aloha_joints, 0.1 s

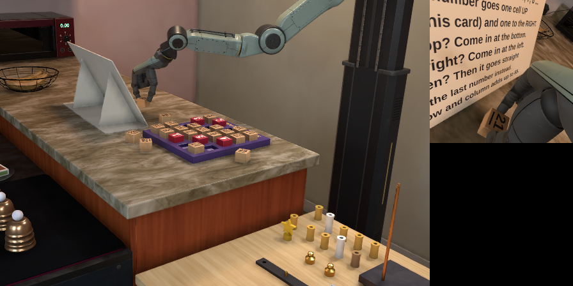R joints 29 43 54 -22 -66 45, 729 -412 71, 8 3 -100, 36 -93 0, 18, tips 19 30 149, 20 81 150, 8 53 78, -13 51 70. Torso joints 805. Base. Camera 1744 1278 585, -59 -73 -33, -78 62 4
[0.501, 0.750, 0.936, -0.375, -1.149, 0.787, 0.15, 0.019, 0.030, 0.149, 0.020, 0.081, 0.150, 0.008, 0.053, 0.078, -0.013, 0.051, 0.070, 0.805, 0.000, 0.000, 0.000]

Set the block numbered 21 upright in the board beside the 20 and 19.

[0.512, 0.663, 1.111, -0.216, -1.160, 0.495, 0.02, 0.020, 0.038, 0.148, 0.021, 0.074, 0.149, 0.008, 0.053, 0.078, -0.013, 0.051, 0.069, 0.805, 0.000, 0.000, 0.000]
